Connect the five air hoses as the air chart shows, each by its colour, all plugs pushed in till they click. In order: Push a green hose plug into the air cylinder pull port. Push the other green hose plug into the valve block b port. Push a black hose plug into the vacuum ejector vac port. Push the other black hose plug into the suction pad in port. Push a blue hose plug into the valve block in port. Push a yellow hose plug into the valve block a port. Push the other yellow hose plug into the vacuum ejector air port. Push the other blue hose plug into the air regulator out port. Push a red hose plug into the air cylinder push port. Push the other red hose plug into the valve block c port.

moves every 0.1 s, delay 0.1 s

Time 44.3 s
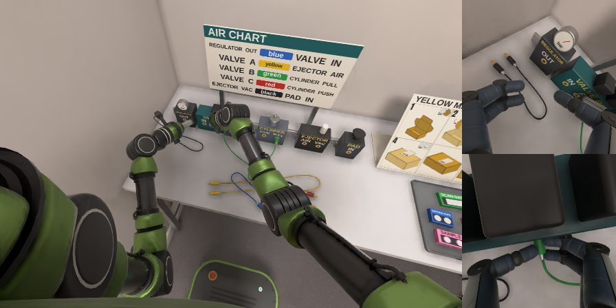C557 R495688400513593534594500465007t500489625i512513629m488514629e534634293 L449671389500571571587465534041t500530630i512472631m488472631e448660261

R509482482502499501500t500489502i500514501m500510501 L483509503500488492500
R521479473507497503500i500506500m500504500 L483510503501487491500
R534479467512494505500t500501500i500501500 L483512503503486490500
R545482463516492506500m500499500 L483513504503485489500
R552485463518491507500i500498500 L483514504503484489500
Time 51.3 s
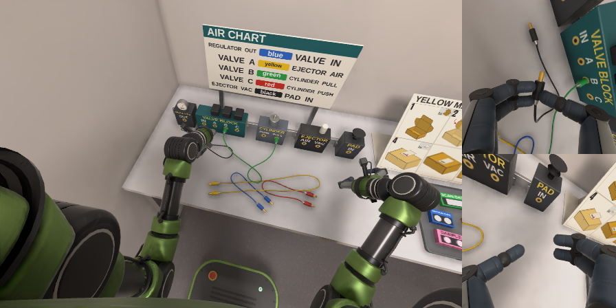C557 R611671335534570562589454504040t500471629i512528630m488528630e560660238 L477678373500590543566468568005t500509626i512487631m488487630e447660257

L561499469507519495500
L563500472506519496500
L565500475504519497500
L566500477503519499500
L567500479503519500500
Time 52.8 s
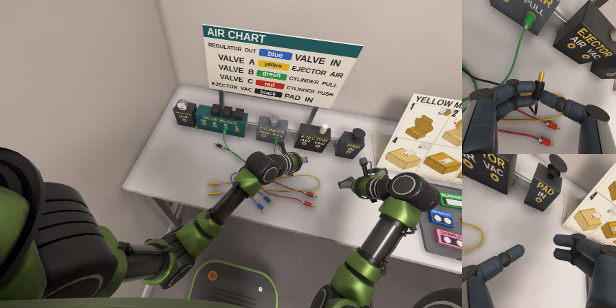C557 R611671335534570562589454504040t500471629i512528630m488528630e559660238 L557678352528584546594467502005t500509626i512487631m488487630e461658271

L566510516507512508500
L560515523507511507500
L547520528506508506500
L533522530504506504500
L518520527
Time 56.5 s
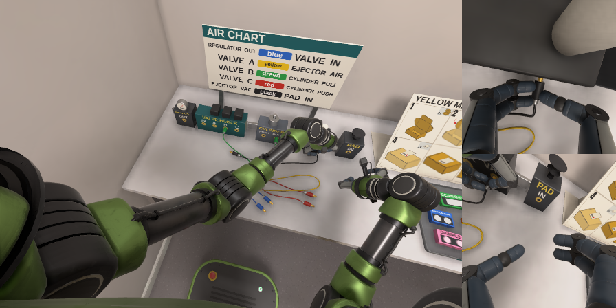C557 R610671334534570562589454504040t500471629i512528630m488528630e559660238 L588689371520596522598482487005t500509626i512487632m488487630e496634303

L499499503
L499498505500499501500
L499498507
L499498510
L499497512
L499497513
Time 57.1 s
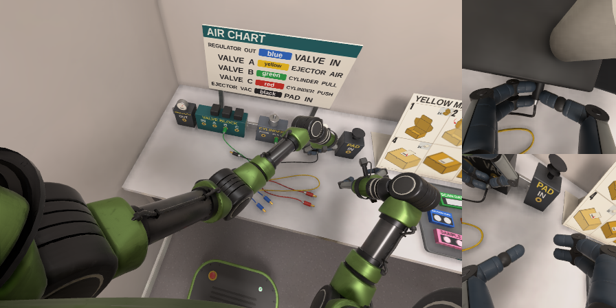C557 R610671335534570563589454504040t500471629i512528630m488528630e559660238 L589689372519596521598483488005t500509626i512487632m488487630e497633304

L499496516501500500500
L499496518
hold
hold
hold
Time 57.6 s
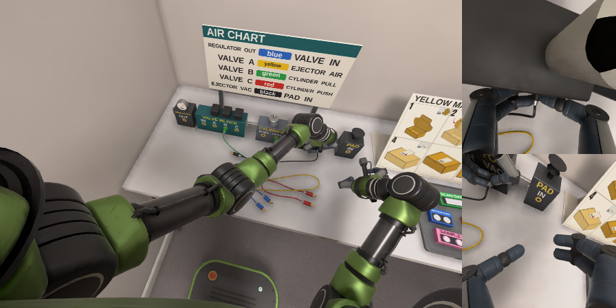C557 R611671335534570563589454503040t500471629i512528630m488528630e559660239 L589689375519596521598484487005t500509626i512487632m488487630e498630308

L498496513
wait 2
L498497506t500486490i500516489m500514491
L499498500t500499497i500505494m500503496
L498496498t500514502i500490498m500490499
L497493496t500520504i500485499m500485500
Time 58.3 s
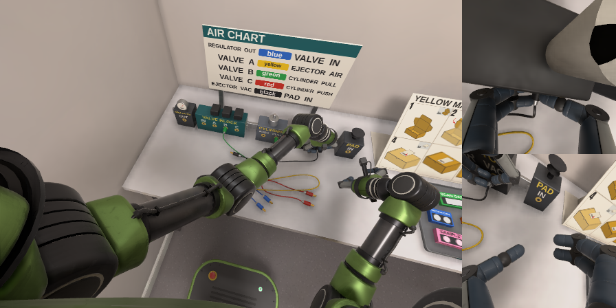C557 R610671335534570563589454503040t500471629i512528630m488528630e559660239 L589689375519596522598484488005t500509626i512487631m488487630e498631307

L494488491501500499500t500521505i500483501m500484502
R498499498 L489483485503501497500t500511502i500485501m500490501
R491499500 L479479477506503493500i500495500m500497500
R483501504500499500500 L467477471510504490500i500500501
R470502509498496500500 L455479466513506488500i500503500m500501500
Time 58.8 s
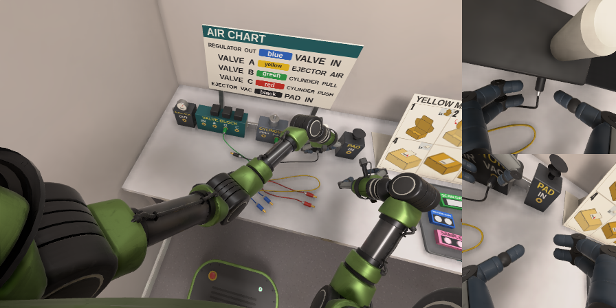C557 R610671334534570562589454504040t500471629i512528630m488528630e559660238 L586684370522594524597481486043t500530629i512469630m488471630e493637301

R458503514497492500500 L447482464515507487500i500502500
R447504518496487501500 L442484463516507488500
R440505520497484501500 L438486463516507489500
R436505522498481501500 L436488463514507493500
R435505522500479500500 L434489464513508496500
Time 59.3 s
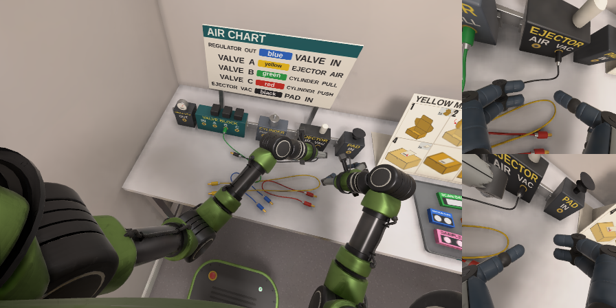C557 R594672340527573563588454515040t500471629i512528630m488528630e558660238 L568677358539583539591469473041t500530629i512472631m488472630e470655281

R435506522501478499500 L433490465511507501500
R435507522502478499500 L432492466509507504500
R435507522502478498500 L432493466508506506500
R435508522502478497500 L432494466507506507500
R435508522501479496500 L432494467507506507500
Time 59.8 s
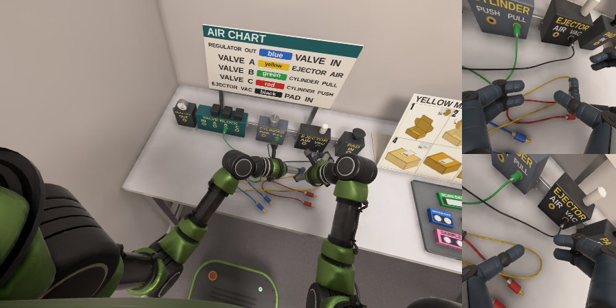C557 R569675350509572569579453539040t500471629i512528630m488528630e557659241 L542673345544577547588474460041t500530629i512472631m488472630e450660262

R435509522500479495500 L433494468508505506500
R435509522499479495500 L437495471508505504500
R435510522497479495500 L445496474507504502500
R436512522496479496500 L457497479
R437514522494479497500 L468498485
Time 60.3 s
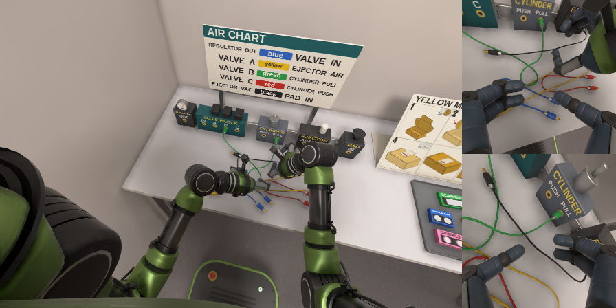C557 R543679360494572569562448559040t500471629i512528630m488528630e555658251 L517671334543574551586484452041t500530629i512472631m488472630e438658241

R438516522493479499500 L481499491
R439518522492479500500
R444519520493482501500
R451519517494485501500
R462517512
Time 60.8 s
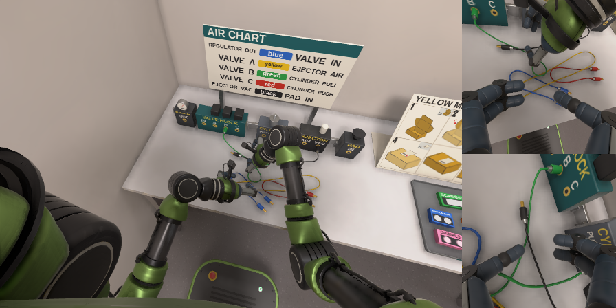C557 R519686369478578558541454578040t500471629i512528630m488528630e550653267 L508670330543573552586485451041t500530629i512472631m488472630e437656233

R472513508
R484508504
R492504501
hold
hold
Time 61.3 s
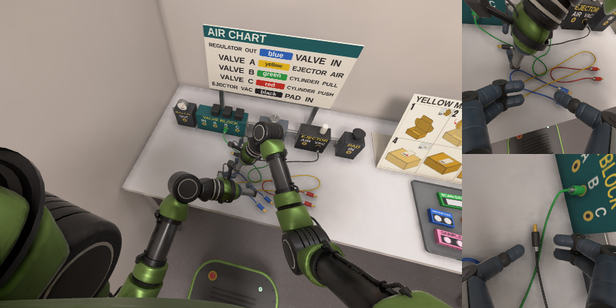C557 R508691373473580553535456583040t500471629i512528630m488528630e547650273 L508670330543573552586485451041t500530629i512472631m488472630e437655233

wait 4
L501500498
hold
hold
hold
R501498499500502502500
R502497498501505503500
R502497498501506504500
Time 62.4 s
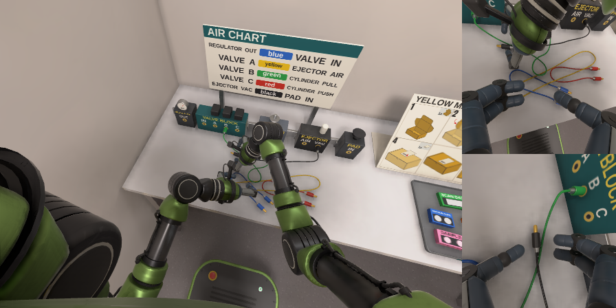C557 R508691373473580554535456583040t500471629i512528630m488528630e546650273 L509671330543574552586485451041t500530629i512472631m488472630e437655233

R502498497501506503500
hold
R501500498501503501500
hold
hold
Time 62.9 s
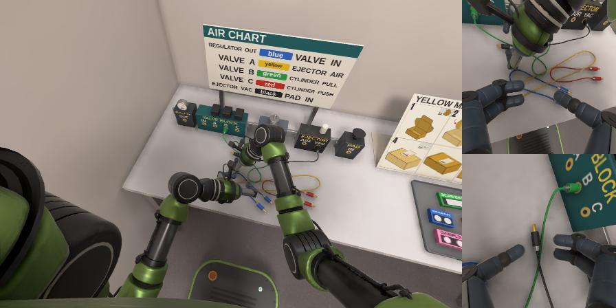C557 R508691372474578556543457580040t500471629i512528630m488528630e547651271 L509671330543574552586485451041t500530629i512472631m488472630e437655233

hold
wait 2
L500500499
R500500499e500494501 Le499494499
Re500488500 Le499487497
Re501482499 Le498480496
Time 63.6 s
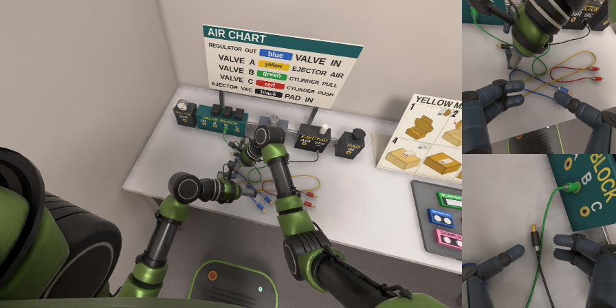C557 R508692372474578557544457579040t500471629i512528630m488528630e547652271 L509671330543574552586485451041t500530629i512472631m488472630e437656233

Re501478499 Le498476495
Re501476499 Le498473496
Re501474500 Le498472496
Re500473500 Le498472496
Re500474501 Le498473497
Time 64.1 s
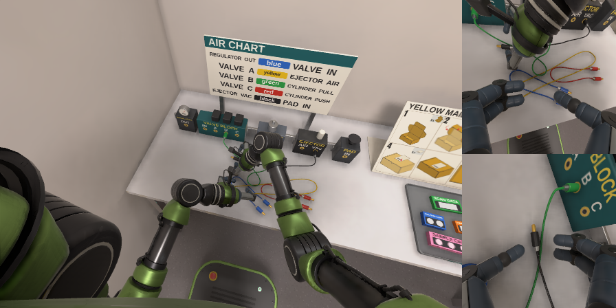C557 R508701372474578557544457579040t500471629i512528630m488528630e547653270 L509680330543574552586485451041t500530629i512472631m488472630e436656231

R501499499e500475501 Le499475498
Re500478502 Le499479499
Re500482502 L500499499e499483500
R500498499 Le500488500
R500498499
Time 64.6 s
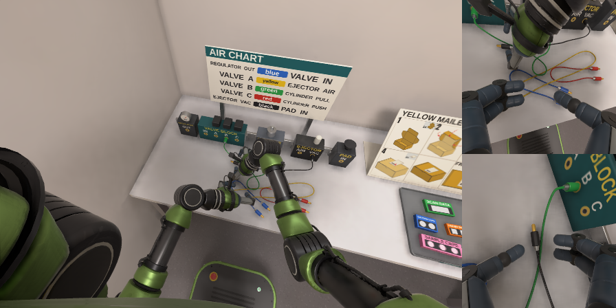C557 R508710372474578557543457579040t500471629i512528630m488528630e547652270 L508689330543574552586485451041t500530629i512472631m488472630e436655230

hold
R500499499
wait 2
R499504502493499499500t500505500i500495500m500495500
R498509505486499497500
R498513507481499495500t500505500m500495500
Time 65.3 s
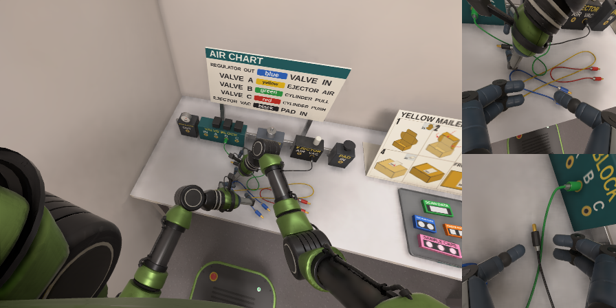C557 R508711373474580554543459581036t500473629i512526630m488526630e547651271 L508690330543574552586485451041t500530629i512472631m488472630e435654230

R498515506479499494500t500505500i500495500m500495500
R499513504481499495500t500505500i500496500m500495500
R499510502486499496500t500505500i500496500m500495500
R500505499491499498500t500505500i500496500m500495500
Rt500504501i500496501m500495501
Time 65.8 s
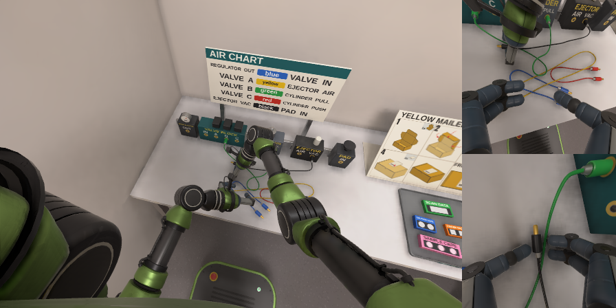C557 R508717374479592533540477589021t500481629i512520630m488519630e544640289 L509690330543574552586485451041t500530629i512472631m488472630e436654230

R501502499t500504501i500496500m500495500
Rt500504501i500495500m500495500
Rt500498501i500495500m500494500
Ri500495500
Rt500497501i500494500m500494499
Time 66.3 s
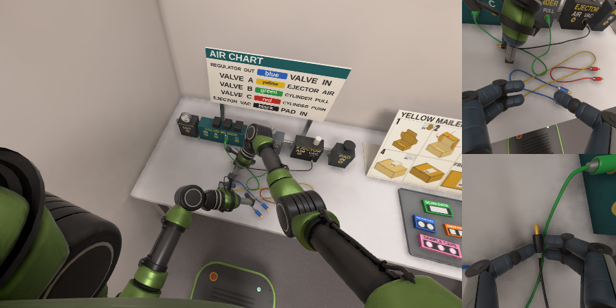C557 R508717375479593530539480590012t500486629i512515631m488514632e543637292 L508690330543574552586485451041t500530629i512472631m488472630e436654230

Ri500494499m500493498
R500499498i500494499m500493499
R500496497i500493499m500493499
R500491497i500493499m500498499
R501488498i500493498m500499498
